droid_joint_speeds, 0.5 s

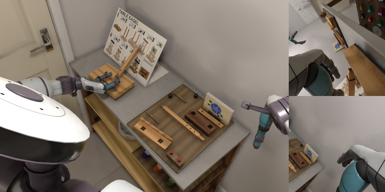R joints 9 110 12 127 81 -54 50, 575 -387 422, 0 0 -100, 100 0 0, 119, tips 21 -14 152, 30 130 154, 6 130 155. L joints 35 61 -41 90 -3 33 -29, 738 358 113, 98 -19 -5, 19 98 -1, 32, tips 21 -32 153, 30 -84 155, 5 -84 154. Torso joints 521. Base. Camera -27 -307 1129, 56 34 -76, 52 -86 0

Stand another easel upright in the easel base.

[0.00, 0.00, 0.00, 0.00, 0.00, 0.00, 0.00, 0.00, 0.000, 0.000, 0.000, 0.000, 0.000, 0.000, 0.000, 0.000, 0.000, 0.01, 0.00, -0.06, 0.32, 0.21, -0.60, 0.33, 0.74, 0.000, -0.002, 0.000, 0.000, 0.000, 0.000, 0.000, 0.000, 0.000, 0.000, 0.000, 0.000, 0.000]
